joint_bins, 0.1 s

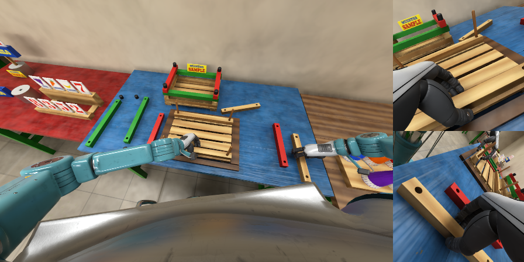R joints 63 86 -114 76 165 -45 -140, 281 -527 18, 15 -5 -99, 31 95 -1, 22, tips 15 27 124, 21 64 125, 4 65 125. L joints 47 26 -86 108 -163 55 -97, 363 -41 45, -16 -37 -91, -96 29 5, 36, tips 15 -21 124, 21 -72 125, 4 -73 125. Torso joints 368. Base. Camera 117 -9 609, 53 -7 -85, -13 -99 0

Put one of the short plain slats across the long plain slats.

128 128 128 128 128 128 128 17 128 128 128 128 128 128 128 128 128 131 129 129 134 132 134 128 96 128 128 128 128 128 128 128 128 128 128 128 128 128
